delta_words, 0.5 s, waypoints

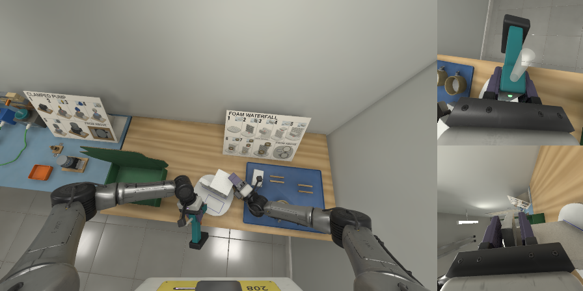R 64 799 144, -68 0 73, 0 100 0, 32. L -100 796 -27, 23 74 -64, -93 36 9, 32. Base. Head 0 69. Camera 982, 0 93 36, 100 0 0

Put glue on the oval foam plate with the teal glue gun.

R right 39 down 1 near 63 tipaway 2 ccw 3 tipright 3 L left 1 down 1 tipaway 0 close 32 B500500500
